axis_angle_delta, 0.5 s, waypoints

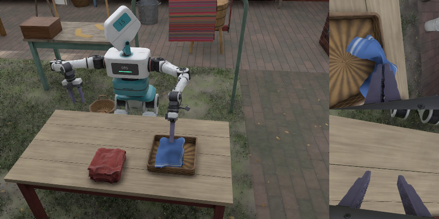R 403 -285 973, 10 15 -98, 0 99 15, 60. L 721 423 968, 57 0 -82, 82 0 57, 3. Base. Camera 1912 596 2106, -79 -14 -60, -15 99 -3

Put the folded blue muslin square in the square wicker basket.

right position: 0.0 0.0 0.0
left position: -9.4 -0.1 -10.4; rotation: -0.01 1.00 0.00 22.3; gripper: 0.0
base: 0.0 0.0 0.0
